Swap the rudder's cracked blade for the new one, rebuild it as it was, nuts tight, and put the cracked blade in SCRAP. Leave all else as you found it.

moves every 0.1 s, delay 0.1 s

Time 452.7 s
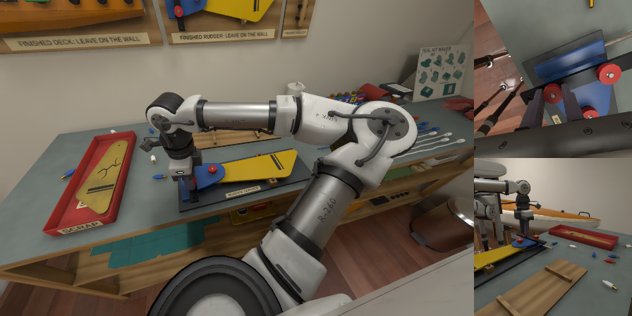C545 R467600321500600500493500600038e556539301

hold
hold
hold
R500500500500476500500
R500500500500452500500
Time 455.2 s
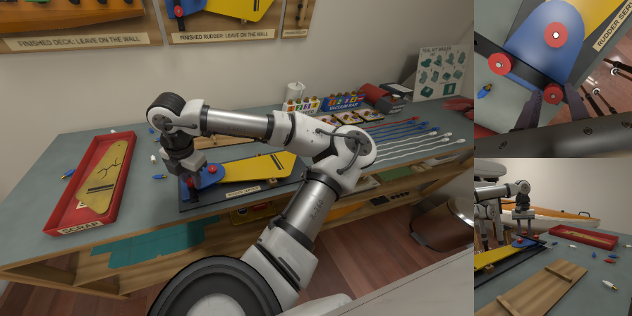C545 R467600321500600500593500464038e556556309

R500500500500464500500
R500500500500485500500e500500500
hold
hold
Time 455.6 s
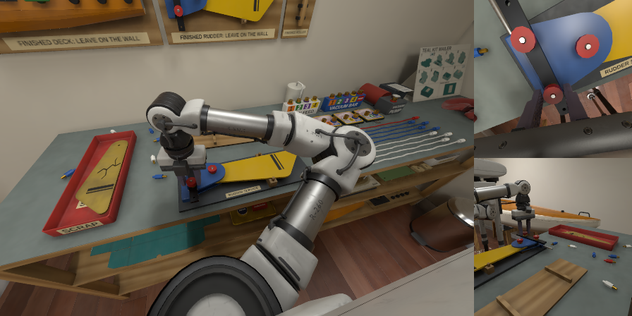C545 R467600321500600500600500507028e556556309

hold
hold
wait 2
R500500500500524500500
R500500500500548500500
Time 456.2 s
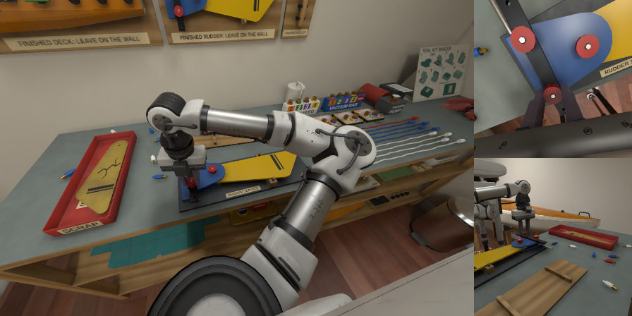C545 R467599321500600500600500504027e556556309

R500500500500558500500
R500500500500558500500
R500500500500559500500e500485493
R500500500500560500500e500498499
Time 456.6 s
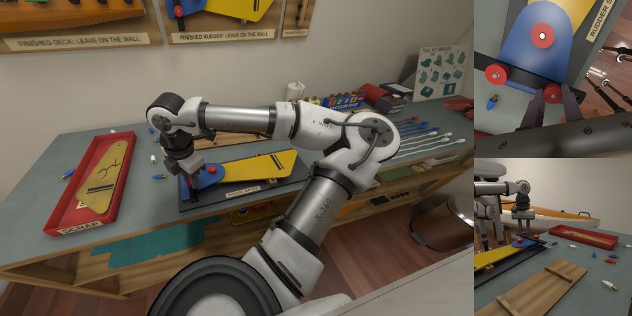C545 R467600321500600500562500422027e556545304

R500500500500559500500e500500500
R500500500500559500500e500502501
R500500500500559500500e500501501
R500500500500560500500e500498499
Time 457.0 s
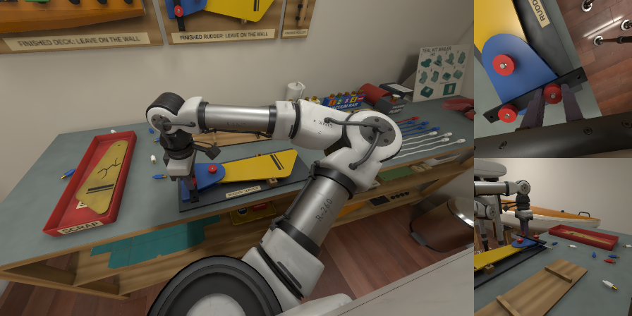C545 R467600321500600500493500400027e556546304

R500500500500560500500e500500500
R500500500500559500500e500501500
R500500500500559500500e500501501
R500500500500559500500e500501501
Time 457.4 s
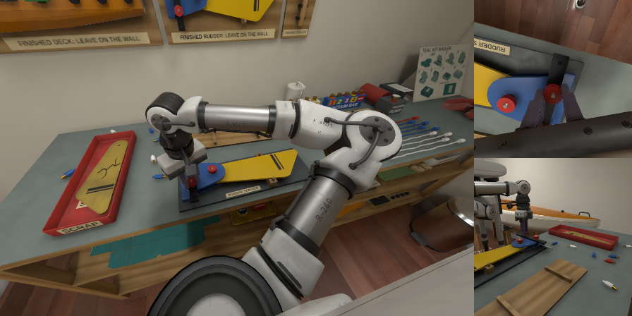C545 R467599321500600500420500440027e556545304

R500500500500559500500e500496498
R500500500500560500500e499500500
R500500500500560500500e501503501
R500500501500559500500e499501501
